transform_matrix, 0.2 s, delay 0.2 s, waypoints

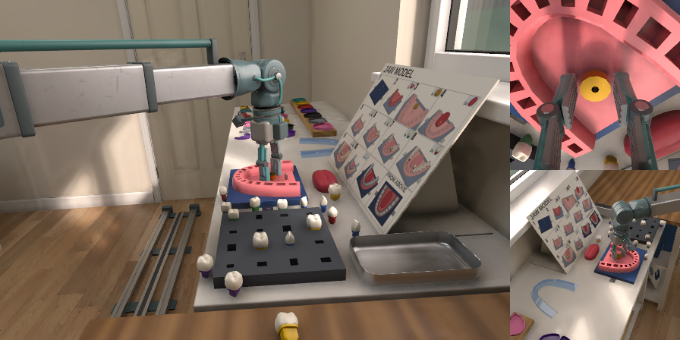R 524 -602 41, 0 -1 -100, 77 -64 1, 34. Base. Camera -227 -573 338, 93 1 -36, -1 -100 -6
matrix: 0.641 0.768 0.000 0.524 0.768 -0.641 -0.008 -0.602 -0.006 0.005 -1.000 0.041; gripper: 0.034
base: 0.000 0.000 0.000

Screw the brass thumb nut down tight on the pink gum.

matrix: -0.341 0.940 0.004 0.524 0.940 0.341 -0.004 -0.602 -0.006 0.003 -1.000 0.040
